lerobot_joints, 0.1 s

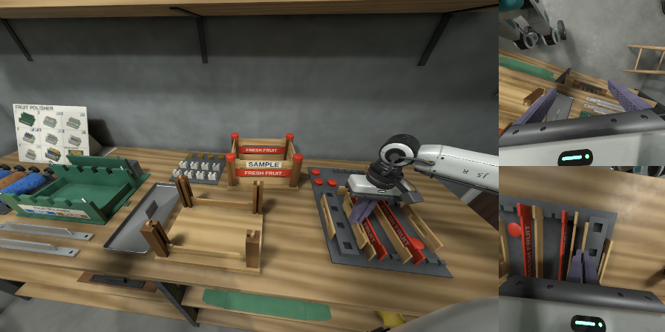R joints 98 92 -105 115 -94 84 -130, 340 -456 71, 0 0 -100, 45 89 0, 5. L joints 148 68 -125 104 114 -105 33, 381 381 298, 0 0 -100, 0 100 0, 128. Torso joints 342. Base. Camera 152 -29 526, 75 -27 -60, -34 -94 0
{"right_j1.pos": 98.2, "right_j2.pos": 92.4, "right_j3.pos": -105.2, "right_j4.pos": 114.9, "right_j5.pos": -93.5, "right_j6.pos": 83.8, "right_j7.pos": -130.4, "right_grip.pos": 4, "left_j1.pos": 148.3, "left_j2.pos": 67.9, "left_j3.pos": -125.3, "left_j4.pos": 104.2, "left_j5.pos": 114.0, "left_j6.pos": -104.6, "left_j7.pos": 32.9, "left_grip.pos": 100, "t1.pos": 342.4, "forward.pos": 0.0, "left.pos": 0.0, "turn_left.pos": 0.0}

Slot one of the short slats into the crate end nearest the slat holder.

{"right_j1.pos": 100.0, "right_j2.pos": 90.7, "right_j3.pos": -101.8, "right_j4.pos": 116.4, "right_j5.pos": -91.1, "right_j6.pos": 88.6, "right_j7.pos": -127.4, "right_grip.pos": 0, "left_j1.pos": 148.3, "left_j2.pos": 67.9, "left_j3.pos": -125.3, "left_j4.pos": 104.2, "left_j5.pos": 114.0, "left_j6.pos": -104.6, "left_j7.pos": 32.8, "left_grip.pos": 100, "t1.pos": 342.4, "forward.pos": 0.0, "left.pos": 0.0, "turn_left.pos": 0.0}
